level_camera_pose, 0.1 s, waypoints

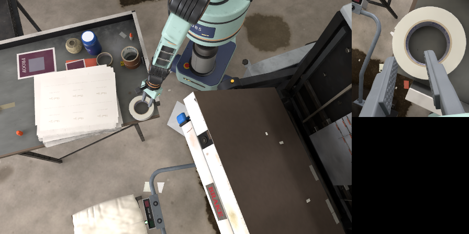R -145 1297 445, -30 86 -40, -73 6 68, 32. Camera 1381, 0 96 28, 100 0 0
R464824361470586460427506568032

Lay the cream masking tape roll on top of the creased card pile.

R467826357467587463425500567032
